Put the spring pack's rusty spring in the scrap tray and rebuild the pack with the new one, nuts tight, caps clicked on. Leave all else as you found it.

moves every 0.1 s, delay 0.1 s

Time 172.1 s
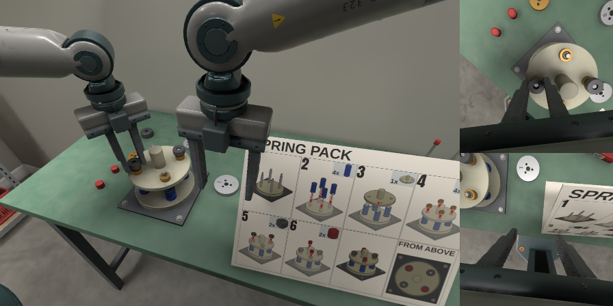C542 R496581316500600500596500472080e576489300 L438598348500600500584500554030e362520311 E517541

L501501499500572500500e498510503
L501501499500572500500
L501501499500572500500
L501501499500572500500e498508502
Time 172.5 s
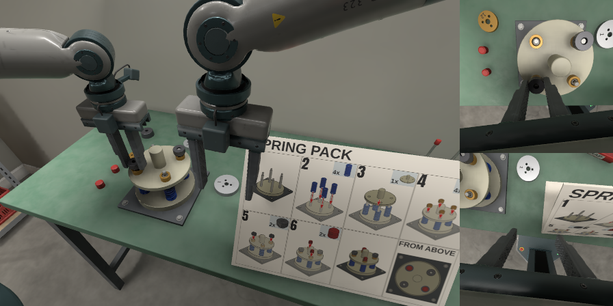C542 R496581316500600500596500472080e576489300 L438598349500600500594500466030e362522312 E517541

L501501499500572500500
L501501499500572500500
L501501498500572500500e498508502
L501501498500572500500
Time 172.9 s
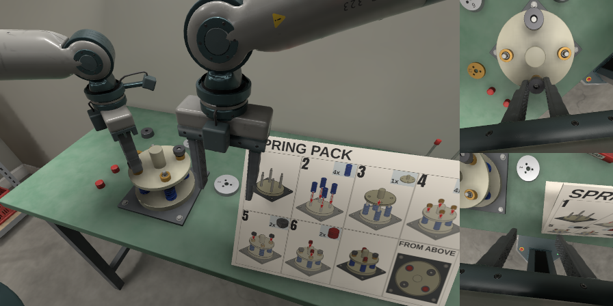C542 R496581316500600500596500472080e576489300 L438598349500600500540500408030e361524312 E517541

L501501498500572500500
L501501498500572500500e499507502
L501501498500572500500
L501501498500572500500
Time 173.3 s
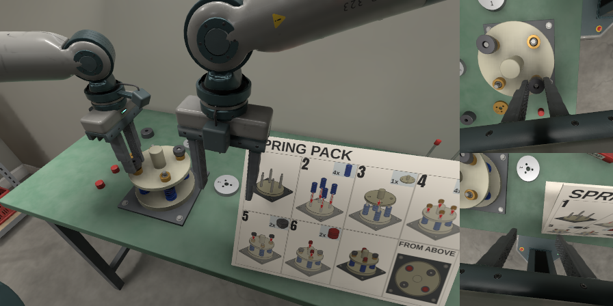C542 R496581316500600500596500472080e576489300 L438598349500600500470500405030e361525313 E517541

L501501498500572500500e499507502
L501501498500572500500
L501501498500572500500
L501501498500572500500e501498500
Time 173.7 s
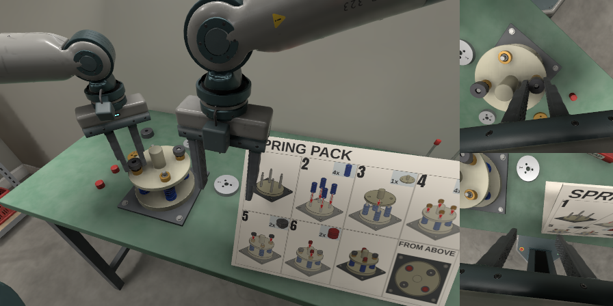C542 R496581316500600500596500472080e576489299 L438598349500600500406500466030e361527313 E517541

L501501498500568500500
L501501498500549500500
L501501498500528500500
hold
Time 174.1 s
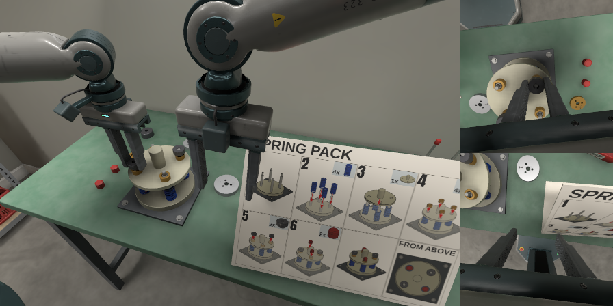C542 R496581316500600500596500472080e576489299 L438598349500600500405500530030e361526313 E517541

hold
hold
hold
L501500498500500500515
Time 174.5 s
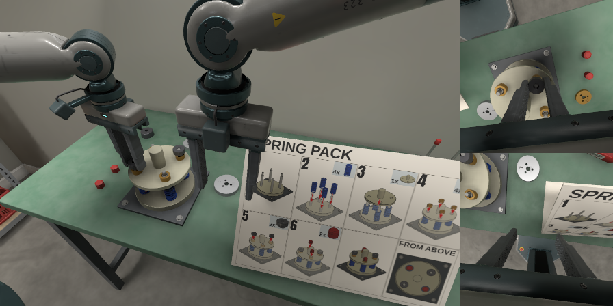C542 R496581316500600500596500472080e576489299 L438598349500600500408500539030e361526313 E517541

L501499498500496500509
L501499498500477500500
L500498498500455500500
L500498498500438500500e501497500
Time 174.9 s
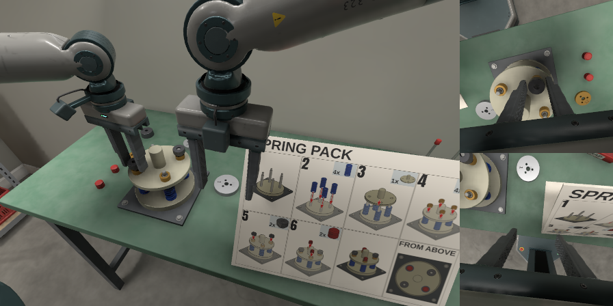C542 R496581316500600500596500472080e576489299 L438598348500600500404500527039e361525313 E517541

L500498499500432500500
L501499499500430500500
L501499499500429500500e502496500
L501499499500429500500
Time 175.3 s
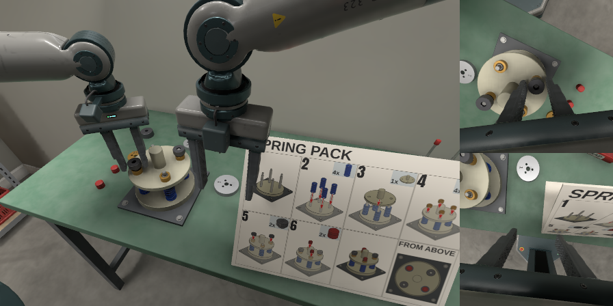C542 R496581316500600500596500472080e576489299 L438598348500600500408500461039e361525312 E517541

L501499499500429500500
L501498499500429500500e502495500
L500499499500428501500
L501499499500428501500
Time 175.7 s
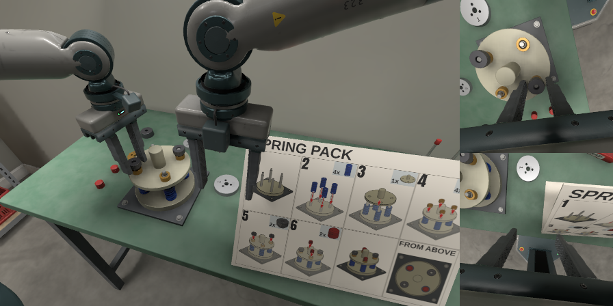C542 R496581316500600500596500472080e576489299 L438598348501600500465500406039e361522312 E517541

L500499499500429500500e502495500
L501499498500429500500
L500499498500429500500e500497499
L500499498500429500500
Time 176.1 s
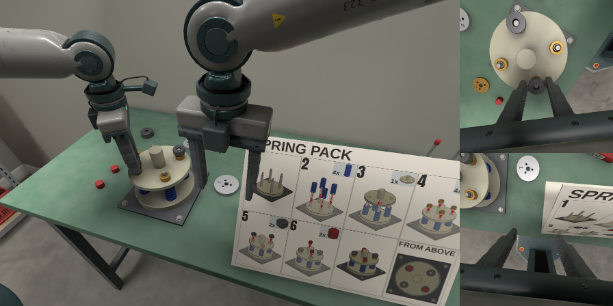C542 R496581316500600500596500472080e576489299 L438598348500600500553500415039e362520311 E517541

L501498499500429500500
L501499499500429500500e503493500
L501498499500429500500
L501499498500429500500e503494500
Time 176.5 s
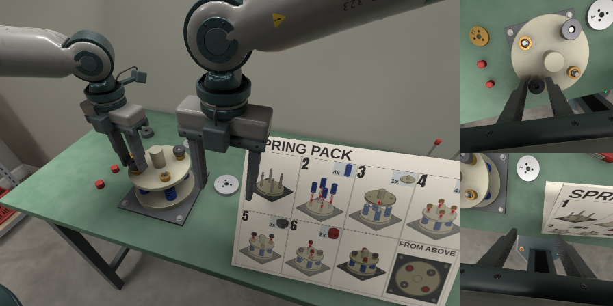C542 R496581316500600500596500472080e576489299 L438598348500600500598500481039e363518311 E517541

L501499498500429500500
L501499498500428500500e503493499
L501499499500428500500
L500499499500429500500
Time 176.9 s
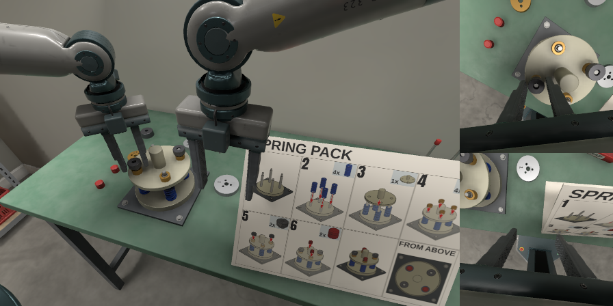C542 R496581316500600500596500472080e576489299 L438598348500600500581500559039e364515310 E517541

L500498499500433500500e503492499
L500499499500452500500
L500499499500473500500
L501499499
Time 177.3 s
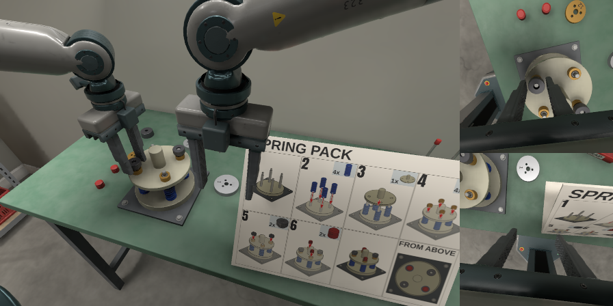C542 R496581316500600500596500472080e576489299 L438598348500600500529500596039e364512310 E517541

L501499499501498500460
hold
hold
L501499498500500500500
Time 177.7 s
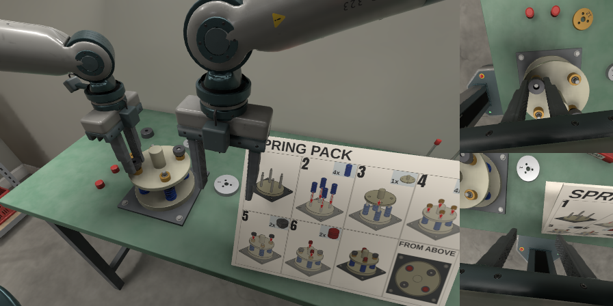C542 R496581316500600500596500472080e576489299 L438598348500600500521500598030e364512310 E517541

L501499498500504500500
L501499498500523500500
L501499498500545500500
L501499498500562500500e497511503
L501499498500568500500
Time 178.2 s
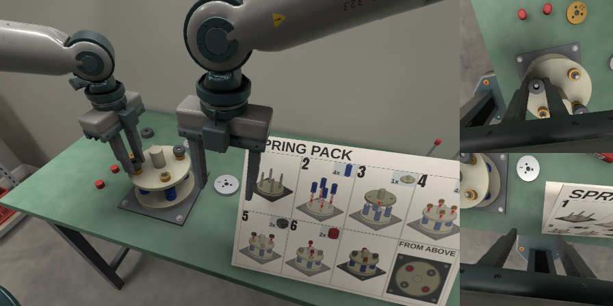C542 R496581316500600500596500472080e576489299 L438598348500600500540500592030e364513310 E517541

L501499498500571500500
L501499498500571500500e497510503
L501499498500571500500
L501499498500571500500
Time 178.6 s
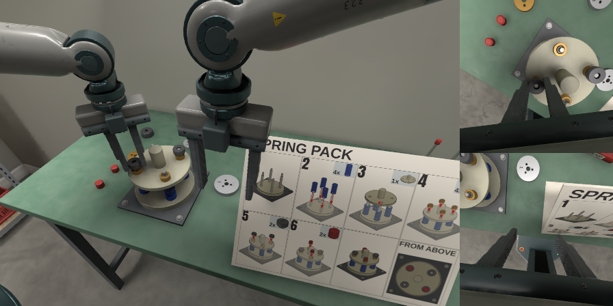C542 R496581316500600500596500472080e576489299 L438598348500600500593500536030e363516310 E517541

L501499498500571500500e498510503
L501499498500572500500
L501499498500572500500
L501499498500571500500e498509503
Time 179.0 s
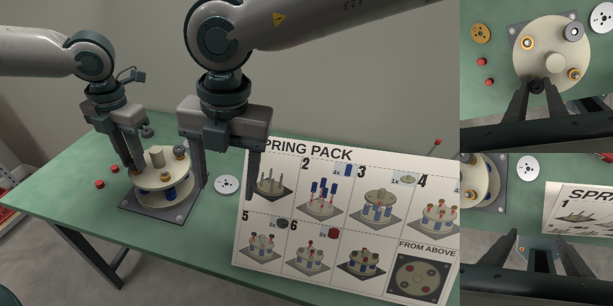C542 R496581316500600500596500472080e576489299 L438598348500600500585500448030e362519311 E517541

L501499498500571500500
L501499498500571500500
L501499498500572500500e499507502
L501499498500571500500
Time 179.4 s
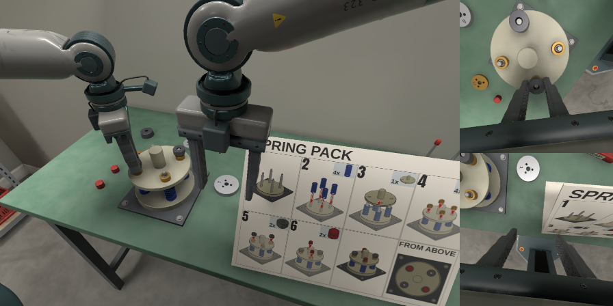C542 R496581316500600500596500472080e576489299 L438598348500600500530500405030e362521312 E517541

L501499498500571500500e499510503
L501499498500571500500
L501499498500572500500
L501499498500572500500
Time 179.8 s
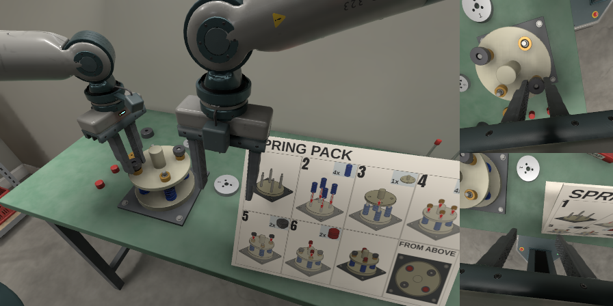C542 R496581316500600500596500472080e576489299 L438598348500600500451500413030e361524312 E517541

L501499498500571500500e500506502
L501499498500571500500
L501499498500571500500
L501499498500568500500e499506502
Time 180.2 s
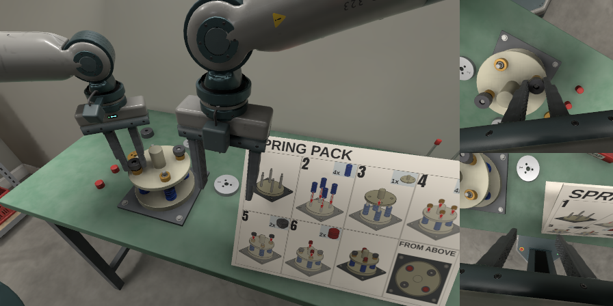C542 R496581316500600500596500472080e576489299 L438598348500600500401500486030e361525312 E517541

L501499498500549500500
hold
hold
L501499498500502500500
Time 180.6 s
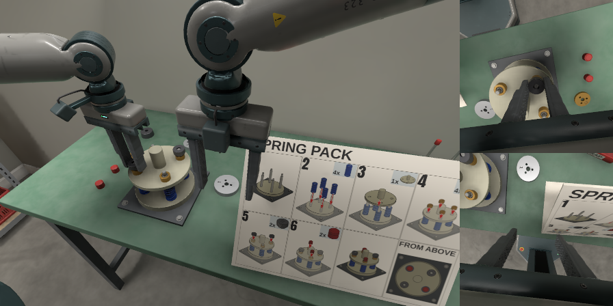C542 R496581316500600500596500472080e576489299 L438598348500600500407500537030e361526313 E517541

hold
hold
L501499498500500500514
L501499498500500500509
